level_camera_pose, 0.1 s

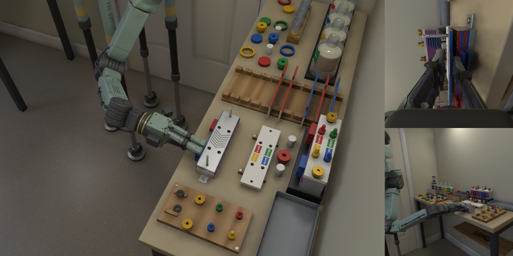R 7 841 596, 90 18 -39, -16 98 7, 13. Base. Camera 889, -1 78 62, 100 1 0
R502710399590518461484598507013 B500500500

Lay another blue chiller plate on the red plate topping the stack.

R499710400590518461484598507013
